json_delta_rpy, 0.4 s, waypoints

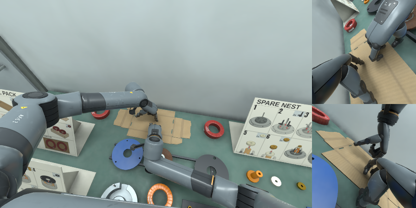R 452 60 4, 14 0 -99, 99 3 14, 26, tips 17 16 108, 26 73 109, 6 44 75, -13 40 67. L 556 105 30, 4 27 -96, -11 96 26, 72, tips 17 13 122, 29 -108 123, 6 -44 75, -13 -40 67. Base. Head 6 52. Camera 119 9 719, 61 6 -79, 10 -99 0

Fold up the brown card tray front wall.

{"right": {"position": {"x": 11.8, "y": -2.8, "z": -2.6}, "rotation": {"roll": -0.1, "pitch": -0.3, "yaw": -0.1}, "grip": 0.12, "thumb": {"thumb_x": 0.0, "thumb_y": 6.0, "thumb_z": -1.1}, "index": {"index_x": -0.2, "index_y": 0.2, "index_z": -0.5}, "middle": {"middle_x": 0.0, "middle_y": 0.0, "middle_z": 0.1}, "ring": {"ring_x": 0.0, "ring_y": 0.0, "ring_z": 0.1}}, "left": {"position": {"x": -8.9, "y": 0.6, "z": -14.0}, "rotation": {"roll": 2.2, "pitch": 1.0, "yaw": -0.8}, "grip": 0.76, "thumb": {"thumb_x": 0.4, "thumb_y": 0.4, "thumb_z": -0.6}, "index": {"index_x": 0.9, "index_y": -6.3, "index_z": -3.7}, "middle": {"middle_x": 0.0, "middle_y": 0.0, "middle_z": -0.1}, "ring": {"ring_x": 0.1, "ring_y": 0.0, "ring_z": -0.1}}, "base": {"forward": 0.3, "left": 0.0, "turn_left": 0.0}, "head": {"pan": -0.1, "tilt": -0.1}}
